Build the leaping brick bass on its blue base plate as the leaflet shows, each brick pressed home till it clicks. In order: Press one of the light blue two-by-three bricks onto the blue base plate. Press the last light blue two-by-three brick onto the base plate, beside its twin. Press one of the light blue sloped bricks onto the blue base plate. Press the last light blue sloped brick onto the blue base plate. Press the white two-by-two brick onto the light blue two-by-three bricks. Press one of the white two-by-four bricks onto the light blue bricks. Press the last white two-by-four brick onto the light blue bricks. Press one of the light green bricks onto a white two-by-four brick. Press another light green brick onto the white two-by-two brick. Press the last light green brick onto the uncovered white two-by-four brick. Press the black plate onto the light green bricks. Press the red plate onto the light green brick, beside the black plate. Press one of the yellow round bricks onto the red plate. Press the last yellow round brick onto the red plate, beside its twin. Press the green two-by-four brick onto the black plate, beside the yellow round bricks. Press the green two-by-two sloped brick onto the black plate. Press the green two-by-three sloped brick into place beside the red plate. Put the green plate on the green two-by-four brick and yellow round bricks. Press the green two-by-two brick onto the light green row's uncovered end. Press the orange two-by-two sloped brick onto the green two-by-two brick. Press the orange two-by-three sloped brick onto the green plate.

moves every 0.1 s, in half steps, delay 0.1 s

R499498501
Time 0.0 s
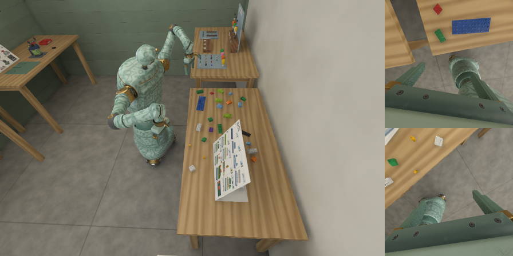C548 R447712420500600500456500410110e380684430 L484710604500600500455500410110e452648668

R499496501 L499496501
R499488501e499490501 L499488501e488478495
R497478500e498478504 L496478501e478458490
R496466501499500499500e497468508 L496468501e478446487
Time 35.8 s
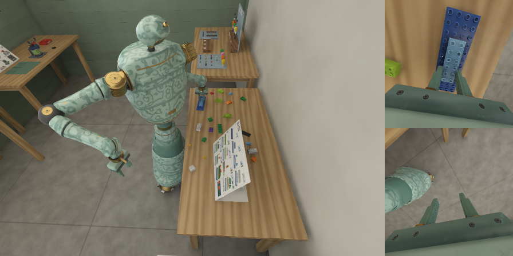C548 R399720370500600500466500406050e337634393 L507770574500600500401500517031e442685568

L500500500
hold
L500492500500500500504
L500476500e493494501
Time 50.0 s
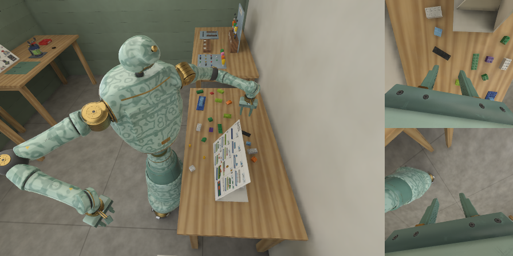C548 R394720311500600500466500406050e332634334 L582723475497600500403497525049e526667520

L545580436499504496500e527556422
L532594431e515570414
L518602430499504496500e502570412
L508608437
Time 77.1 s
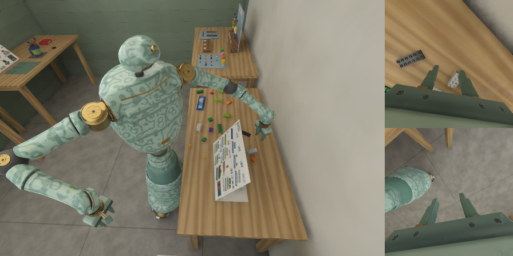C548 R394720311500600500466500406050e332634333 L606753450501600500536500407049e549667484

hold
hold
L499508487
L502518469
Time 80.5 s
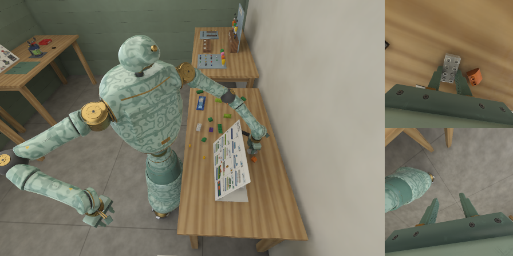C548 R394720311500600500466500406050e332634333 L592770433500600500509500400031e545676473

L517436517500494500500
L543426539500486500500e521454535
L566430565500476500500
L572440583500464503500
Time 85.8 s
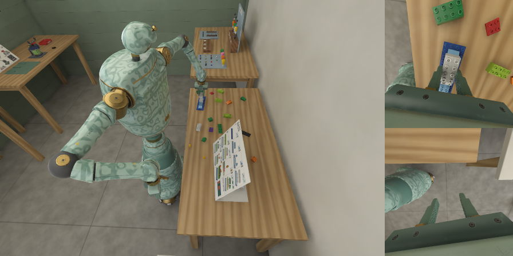C548 R447720341500600500517500402050e382634330 L508759579500600500599500483031e472641592

L503518503
L501522501
L501522499
L500520497
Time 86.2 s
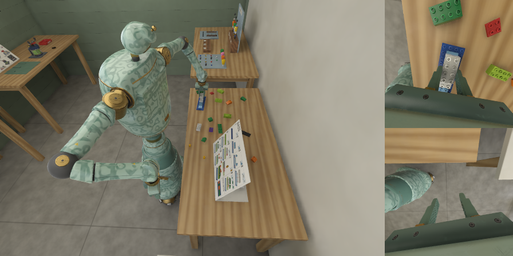C548 R447720341500600500517500402050e382634330 L509761580500600499599500483031e473644591

L500518497
L499520499
L500526500
L500532500
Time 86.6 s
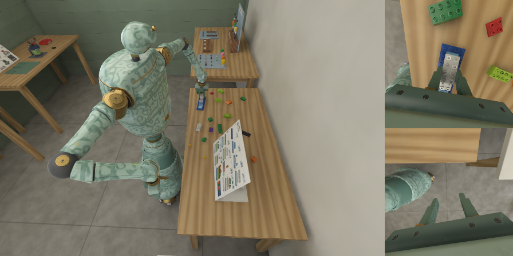C548 R447720341500600500517500402050e382634330 L509762580500600500599500483031e473645591

L500534500
L499526499
L499510501
L499504501
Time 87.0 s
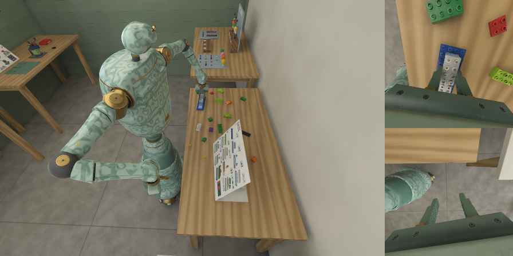C548 R447720341500600500517500402050e382634330 L509765580500600500599500483031e473648590

L499496501
hold
L499494499
L499496499
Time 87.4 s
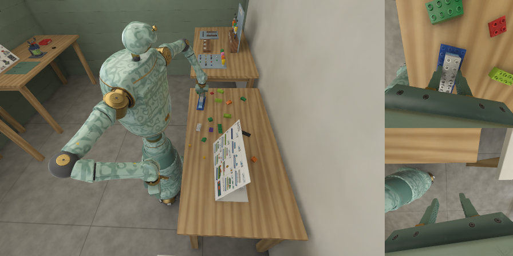C548 R447720342500600500517500402050e382634330 L509765580500600500599500483031e473647591

hold
L501500501500500500510
hold
hold
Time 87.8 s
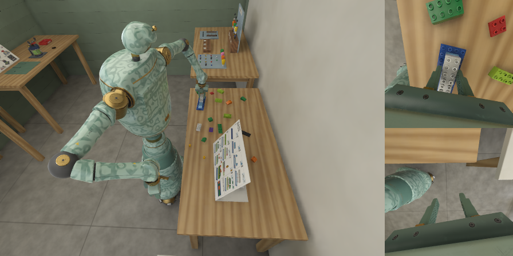C548 R447720341500600500517500402050e382634330 L509765580500600500599500483041e473647591

L498482494
L498456489500500500467
L498454489
L498476494
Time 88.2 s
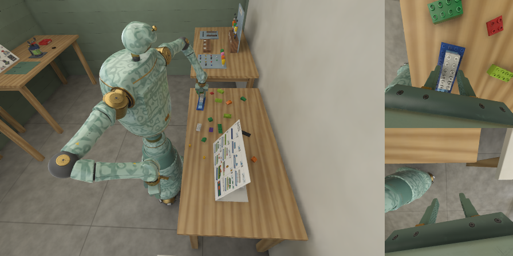C548 R447720341500600500517500402050e382634330 L509761579500600500599500483029e473644591

hold
hold
L499504499
L499508499
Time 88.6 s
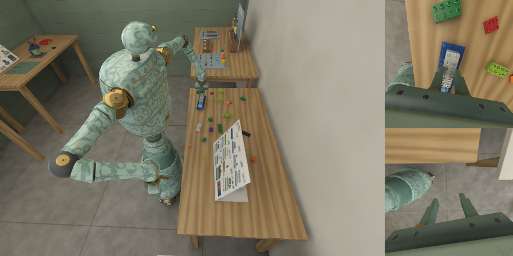C548 R447720341500600500517500402050e382634330 L509758578500600500599500483024e472641592

L500514500
L500516500
L500514500
L500510500
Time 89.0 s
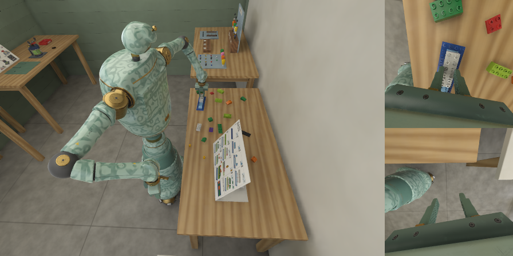C548 R447720341500600500517500402050e382634330 L509760578500600500599500483024e473643591

L500514500
L499516501
L499516501
hold
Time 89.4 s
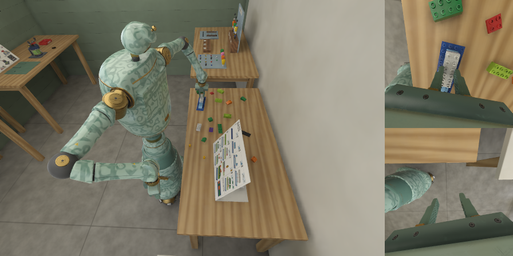C548 R447720341500600500517500402050e382634330 L509761578500600500599500483025e473644591

L499506501
L499494501
L499488501
hold
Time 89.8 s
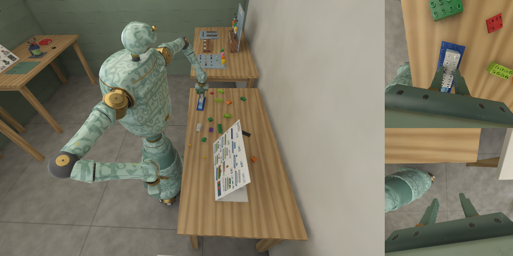C548 R447720341500600500517500402050e382634330 L509761578500600500599500483024e473644591

hold
hold
hold
L500506503
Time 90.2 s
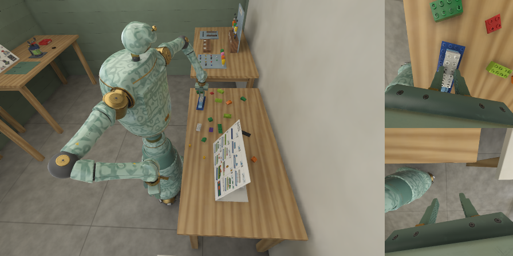C548 R447720341500600500517500402050e382634330 L509760578500600500599500483024e473643592

L499512501
L499514499
L500512500
L500514500
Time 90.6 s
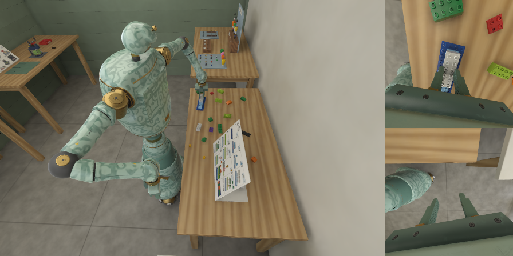C548 R447720341500600500517500402050e382634330 L508761578500600500599500483025e473644591

L500516500
L500518500
L500514500
L500500500
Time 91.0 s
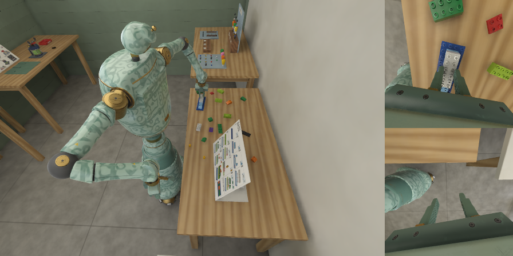C548 R447720341500600500517500402050e382634330 L508762578500600500599500483025e473645591

L500486500
L500484500
hold
hold
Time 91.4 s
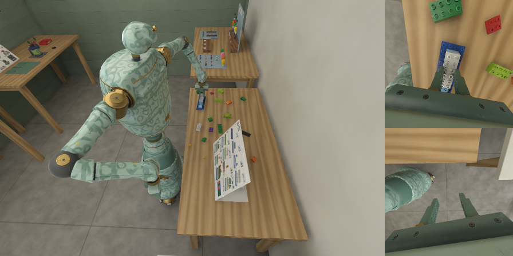C548 R447720342500600500517500402050e382634330 L509760578500600500599500483024e473643592

hold
L500484500500502500524
L500470494500506500500
L500468479500522500500
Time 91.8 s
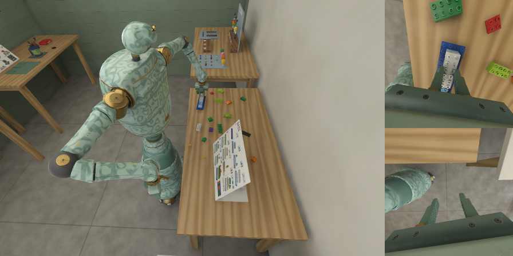C548 R447720341500600500517500402050e382634330 L509759578500600500598500483026e472642592

L501478459500542500500
L502486445500562500500
L502490434500572500500
L500494428500574500500
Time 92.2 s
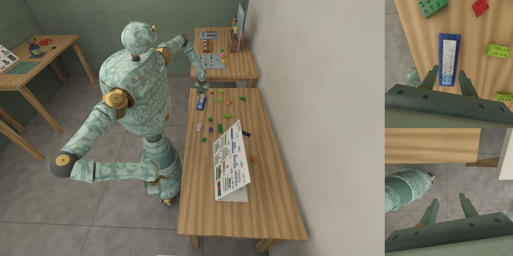C548 R447720341500600500517500402050e382634330 L509754571500600500590500457048e472639592

L496496426500574500500
L493498426500576500500
L493498426500576500500
L492498424500574500500
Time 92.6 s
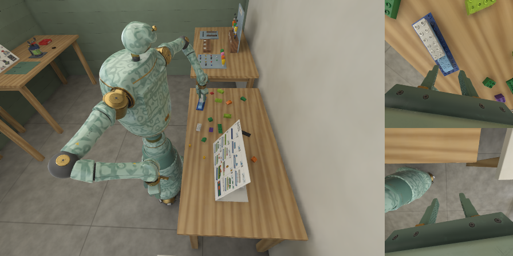C548 R447720341500600500517500402050e382634330 L508753556500600500555500416048e474644591

L490500423500574500500
L487502423500574500500e519536483
L487502423499576499500
L487502423499576499500
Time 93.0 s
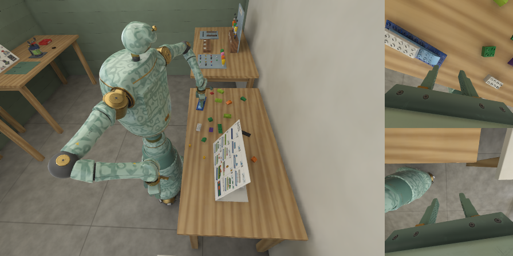C548 R447720341500600500517500402050e382634330 L506753540500600501504501400048e477652588

L485504423500574500500
L486506424500574500500
L487506426500574500500
L486508427500574500500
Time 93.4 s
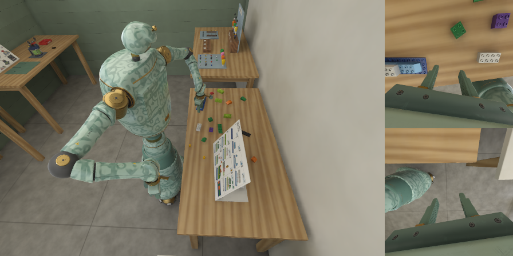C548 R447720341500600500517500402050e382634330 L504754524500600500451500413048e481662582

L487508428500576500500
L490510434500576500500
L491512439500574500500
L492516443500574500500
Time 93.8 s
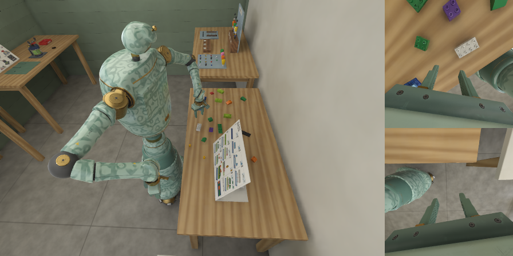C548 R447720341500600500517500402050e382634330 L502755510500600500416500446048e486671573

L496520447499574499500
L500522457499568499500
L500524467500558500500
L501526480500538500500
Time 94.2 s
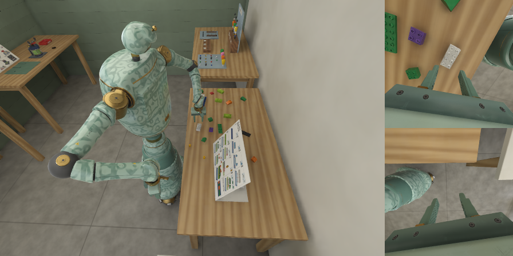C548 R447720341500600500517500402050e382634330 L500759498500600500400500502048e489678565

L500526492500518500500
L499516499
hold
L500500500
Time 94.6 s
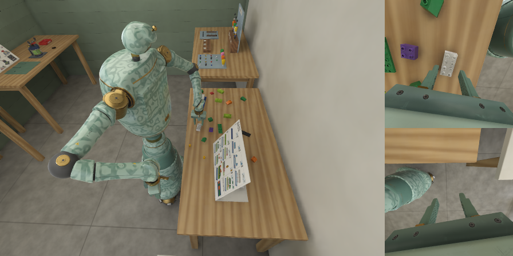C548 R447720341500600500517500402050e382634330 L501764495500600501402500520048e490680561

L500500500
hold
L503506500497502500500
L507514502497504500500
L505522503
L500526500
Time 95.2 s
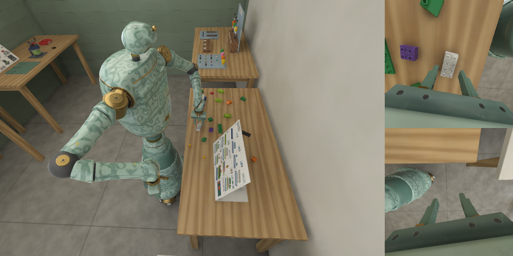C548 R447720341500600500517500402050e382634330 L501765495500600500402500520048e490681561

L499524499
L500518500500500500460
L501508501500500500460
L500502500500500500460
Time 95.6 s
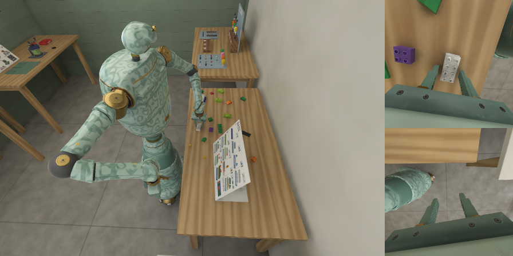C548 R447720341500600500517500402050e382634330 L501771495500600500402500521041e489683559

hold
L500498500
L500484500
L500466503
L499448520
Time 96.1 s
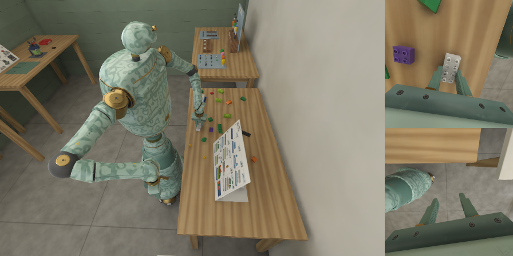C548 R447720341500600500517500402050e382634330 L501770495500600500402500521031e489682560

L498440542
L501446577
L504456606500498500500
L507466622
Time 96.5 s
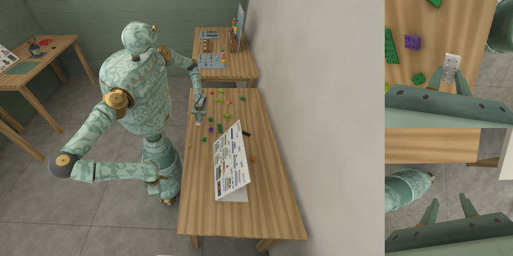C548 R447720341500600500517500402050e382634330 L501760501500600499402500521031e488674569

L510470625501498501500
L515474626501498501500
L515480626500498500500
L511492627501498499500
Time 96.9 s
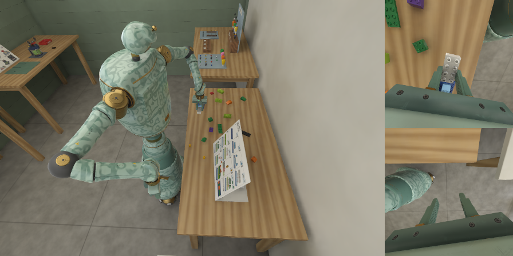C548 R447720341500600500517500402050e382634330 L504752529499600500402499519031e481656585

L507502625501496499500
L504514606
L500524581
L499530544501500499500
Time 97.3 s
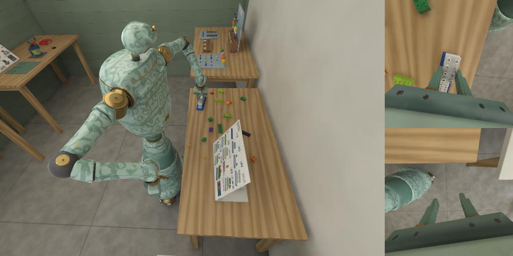C548 R447720341500600500517500402050e382634330 L506753554500600500401500517031e474643591

L499530517
L500520503
hold
hold
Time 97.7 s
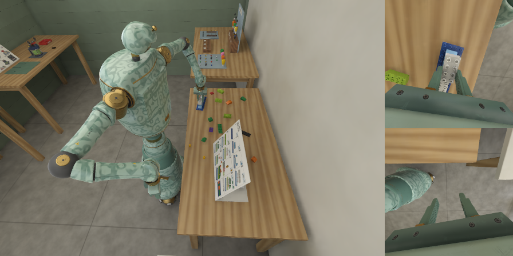C548 R447720341500600500517500402050e382634330 L505758560500600500401500517031e474645591

hold
L500508497500506500500
L502516496500510500500
L500520497500508500500
L500516500
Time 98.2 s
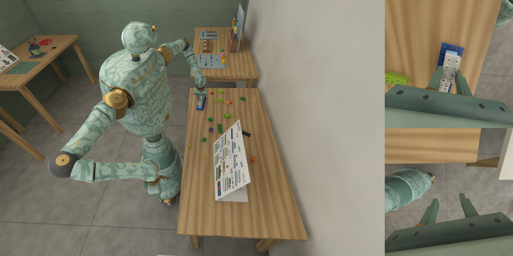C548 R447720341500600500517500402050e382634330 L506760560500600500402500521031e475647590

L501512501
L501510501
L501508501
L500508500
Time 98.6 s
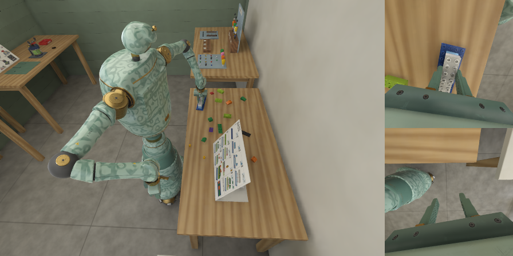C548 R447720341500600500517500402050e382634330 L506763560500600500402500522031e475649589

L500510500
L499514501
L499518501
L499522501
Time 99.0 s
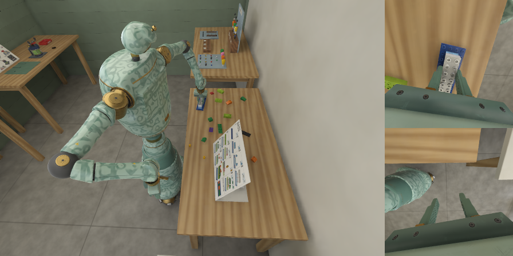C548 R447720341500600500517500402050e382634330 L506764560500600500402500522031e476650589

hold
hold
L497508500
L497502500
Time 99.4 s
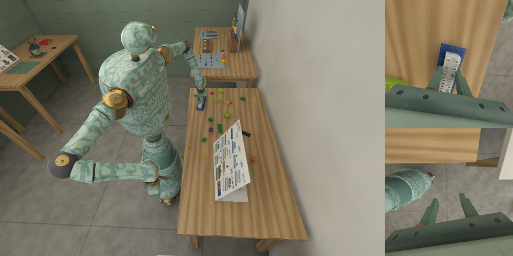C548 R447720341500600500517500402050e382634330 L506765560500600500402500522031e476650589

L497500500
hold
hold
L500500500
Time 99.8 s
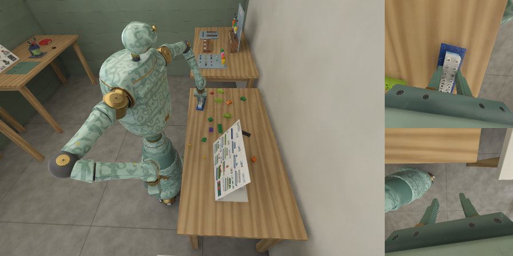C548 R447720341500600500517500402050e382634330 L506765560500600500402500522031e476650589

L501500499500500500514
hold
L500500500
hold
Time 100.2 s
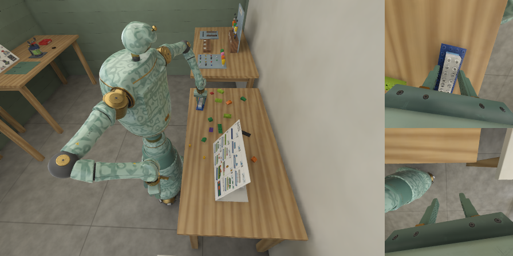C548 R447720341500600500517500402050e382634330 L506765560500600500402500522045e476650589

L500496500500500500504
L500482500
L504466502500498500500
L518458505500484500500
